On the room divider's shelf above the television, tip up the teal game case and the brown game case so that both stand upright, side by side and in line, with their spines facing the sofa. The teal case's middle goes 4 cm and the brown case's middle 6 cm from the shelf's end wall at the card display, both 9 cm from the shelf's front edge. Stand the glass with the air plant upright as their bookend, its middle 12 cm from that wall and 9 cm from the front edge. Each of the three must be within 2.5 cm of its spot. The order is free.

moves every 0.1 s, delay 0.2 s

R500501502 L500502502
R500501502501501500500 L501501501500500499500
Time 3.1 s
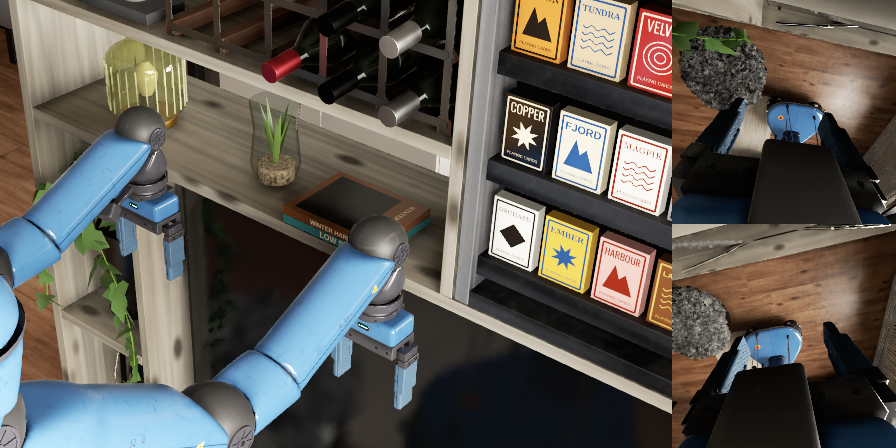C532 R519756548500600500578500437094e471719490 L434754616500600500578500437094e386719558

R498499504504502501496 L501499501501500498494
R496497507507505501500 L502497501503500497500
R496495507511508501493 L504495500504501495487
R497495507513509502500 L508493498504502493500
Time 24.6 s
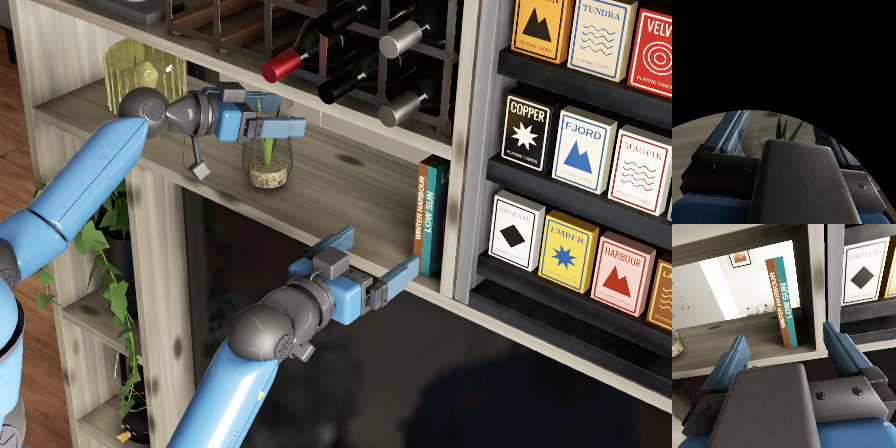C532 R521704554562500578578500438093e445751459 L488698638587521544545500411082e389716557

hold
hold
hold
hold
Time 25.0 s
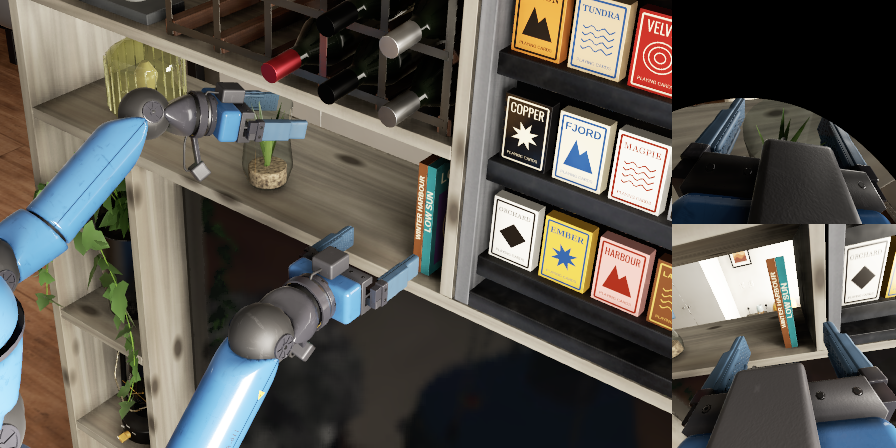C532 R521704555562500578578500438093e445751459 L488698638587521544545500411094e389717557

hold
L501501502
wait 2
L498507500
L494512498
L493514498
L493511498
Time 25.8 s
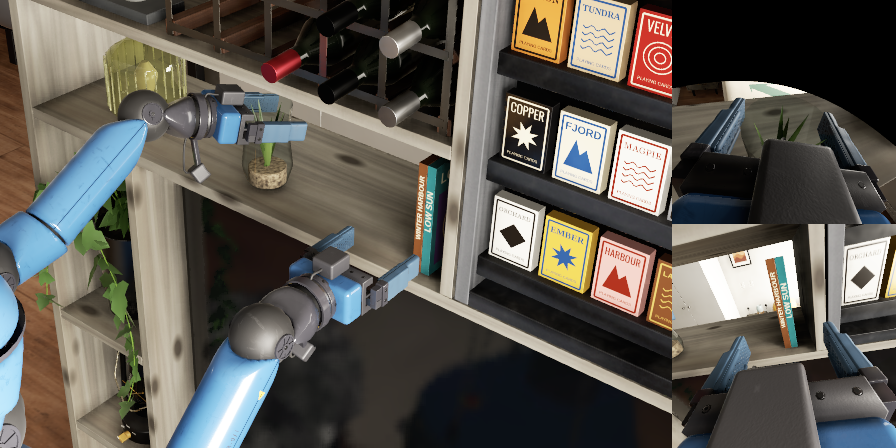C532 R521704555562500578578500438093e445751459 L487701637587521544545500411094e388719556

R500501502 L495508499
hold
hold
L501502503500500500494
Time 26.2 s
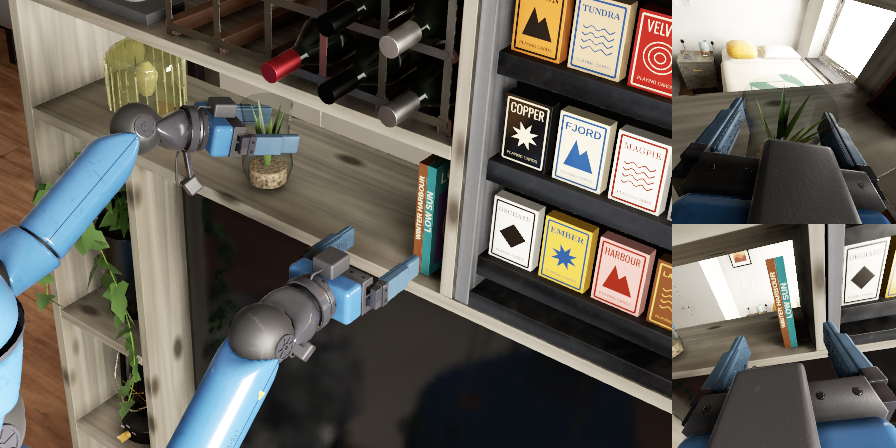C532 R521704555562500578578500438093e445751459 L485703636587521544545500411094e386722555

hold
hold
L499502502500500500494
hold
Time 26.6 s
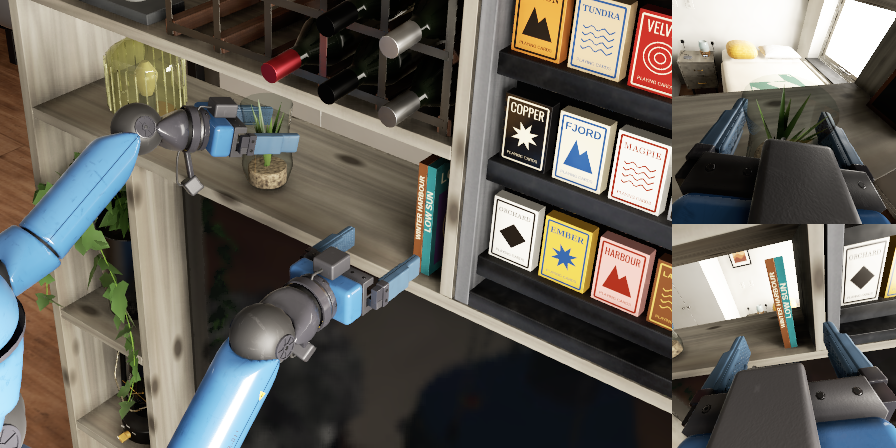C532 R521704555562500578578500438093e445751459 L486703636587521544545500411088e386722555

L500502502499500500494
hold
L500502503500500500494
L500502503
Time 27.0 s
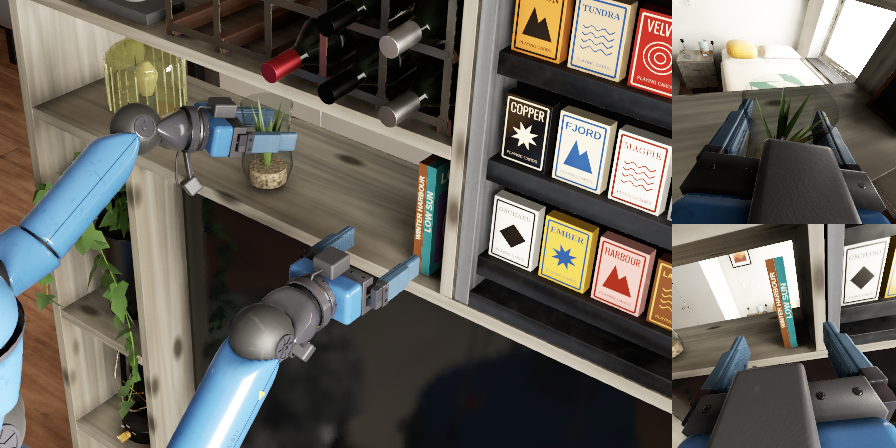C532 R521704554562500578578500438093e445751459 L485703636587521544545500411076e386722555

hold
L500501503
L500497503
L500492503
L500488502
L500489501
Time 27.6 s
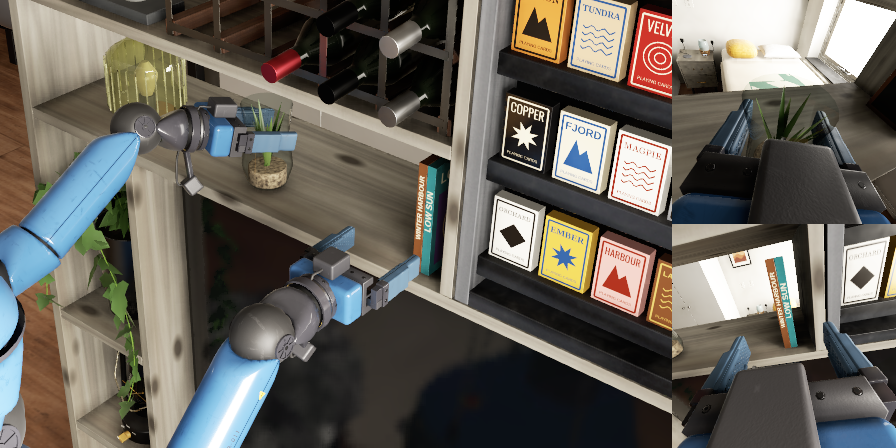C532 R521704555562500578578500438093e445751459 L485703636587521544545500411075e386721555

L499492501
hold
hold
L500501502
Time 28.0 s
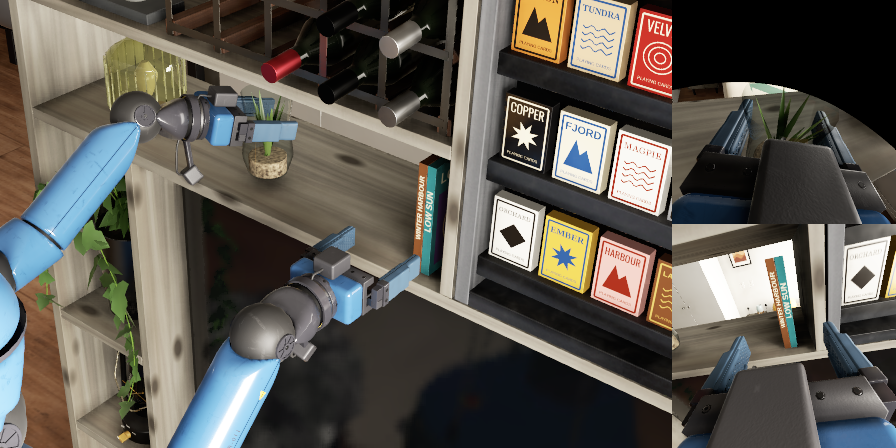C532 R522704555562500578578500438093e445751459 L486699636587521544545500411075e387720556

L501501501
L506501498500501500500
L511501493500502500500
L520500487500503500500
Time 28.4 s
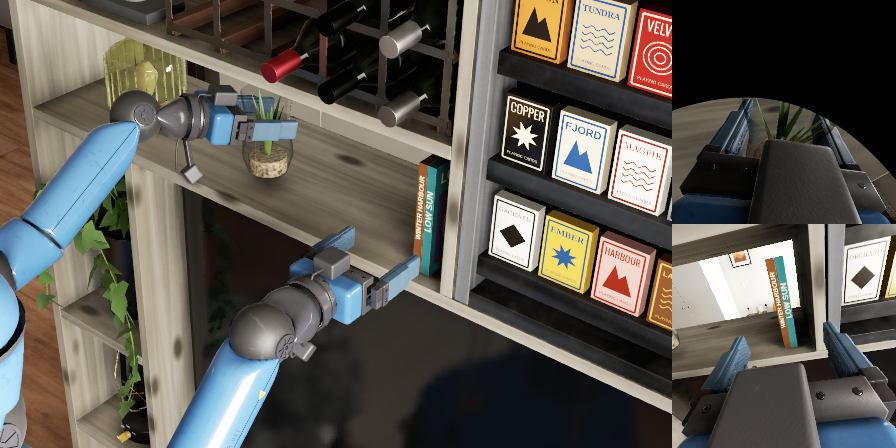C532 R521704555562500578578500438093e445751459 L486698636587521544545500411075e387720556

L528501482500503500500
L533501478500504500500
L537501475500505500500
L539501474500505500500
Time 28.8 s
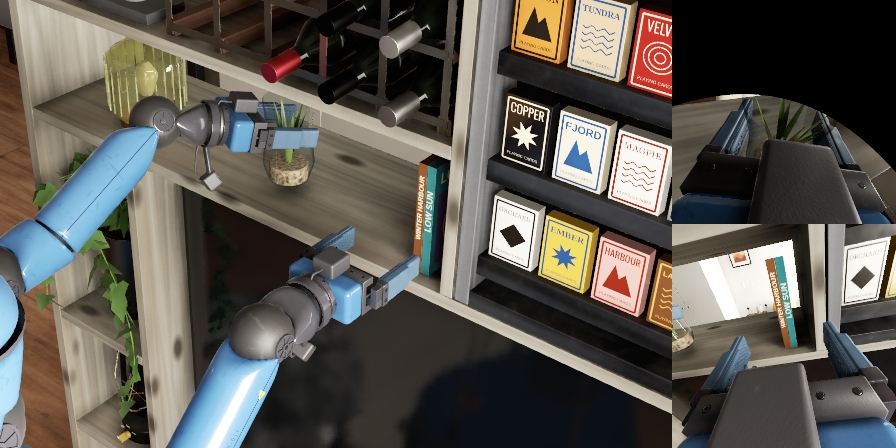C532 R521704555562500578578500438093e445751459 L498699627590521539540500408075e393717553

L538501474500504500500
L537500474500504500500
L537501474500505500500
L538501474500505500500
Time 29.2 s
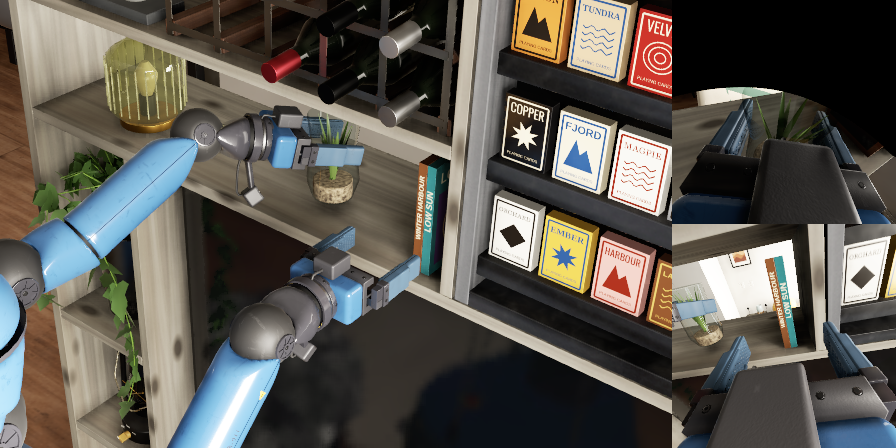C532 R522704555562500578578500438093e445751459 L513699616592521533534500406075e399713550

L536501475500504500500
L531503479499503500500
L525505484500502500500
L518506489500501500500
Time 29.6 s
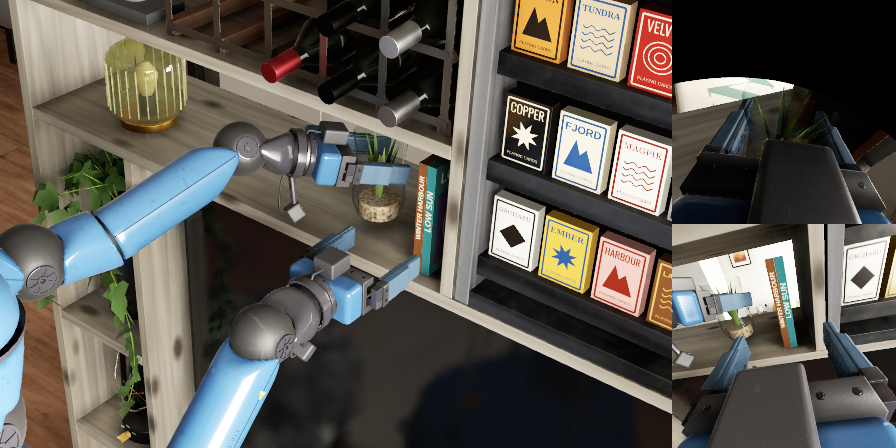C532 R522704555562500578578500438093e445751459 L530699604594521527528500404075e408705546

L512506493
L505503497
hold
hold
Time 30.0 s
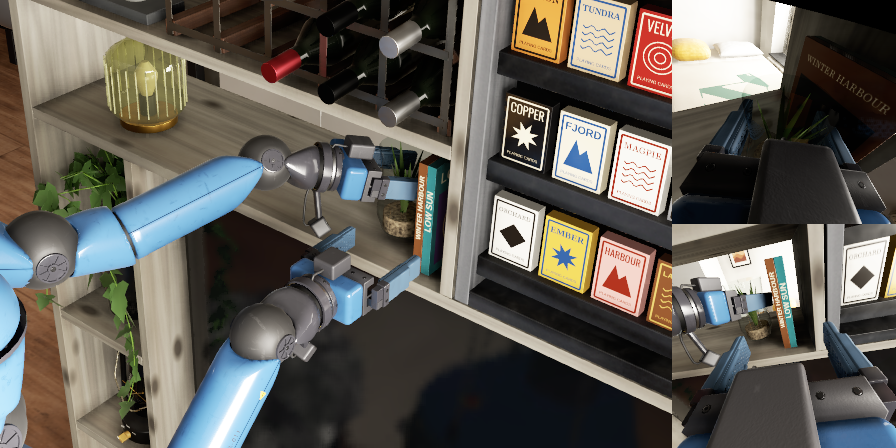C532 R522704555562500578578500438093e445751459 L537701598594521526527500404075e413698543

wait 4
L499500503
hold
L499500502
hold
